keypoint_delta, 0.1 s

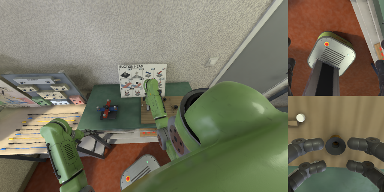R 44 681 424, 0 100 0, 10 0 -99, 29, tips 19 -22 131, 18 23 131, -18 23 131, -18 -23 131. L -387 672 146, 0 100 0, 44 0 90, 126, tips 18 74 147, 18 -74 147, -18 -74 147, -18 74 147. Base. Head -35 52. Camera 742, 0 78 62, 100 0 0

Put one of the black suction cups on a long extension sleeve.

R499508501499499504500499495t500500500i500500500m500500500r500500500 B500500500
